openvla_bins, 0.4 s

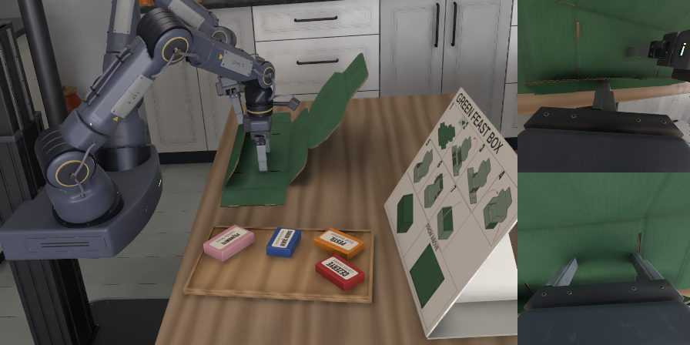R 15 -41 1613, 9 89 45, -7 45 -89, 100. L -50 -145 1720, 22 97 9, -12 12 -99, 0. Base. Camera 699, -8 -89 -45

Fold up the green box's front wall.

128 128 128 128 128 128 232 144 139 132 128 128 128 0 128 128 128
